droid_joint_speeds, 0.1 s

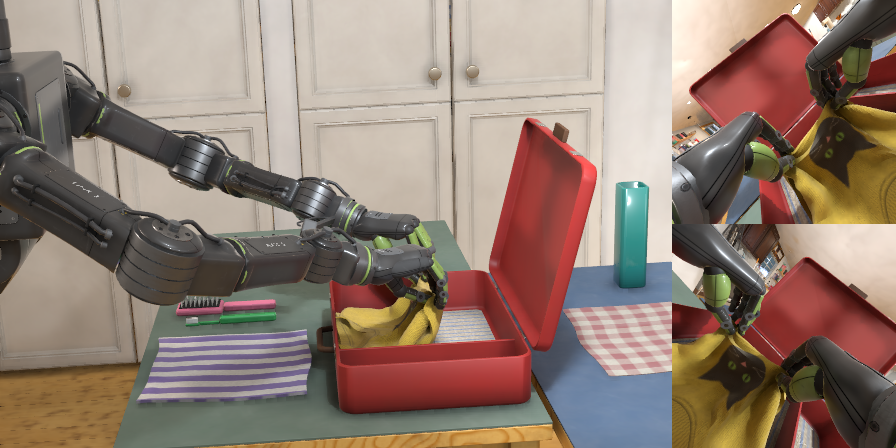R joints 61 30 -84 79 -2 -28 74, 660 -65 98, 50 18 -85, 77 36 53, 0, tips 17 48 120, 18 63 127, 3 53 125, -12 49 122, -28 52 109. L joints 53 26 -70 77 5 -27 56, 665 57 99, 50 -18 -85, -77 37 -53, 0, tips 17 -37 124, 22 -52 126, 9 -52 127, -13 -47 122, -28 -49 109. Torso joints 419. Base. Camera 470 -1601 672, 3 96 -28, 100 -5 -5

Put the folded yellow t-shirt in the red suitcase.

[-0.03, -0.12, 0.03, -0.29, -0.02, 0.17, -0.02, 1.00, 0.000, 0.000, 0.000, 0.000, 0.000, 0.000, 0.000, 0.000, 0.000, 0.000, 0.000, 0.000, 0.000, 0.000, 0.000, 0.14, -0.08, -0.13, -0.30, 0.26, 0.16, -0.08, 1.00, 0.000, 0.000, 0.000, 0.000, 0.000, 0.000, 0.000, 0.000, 0.000, 0.000, 0.000, 0.000, 0.000, 0.000, 0.000, 0.000, 0.000, 0.000, 0.00]
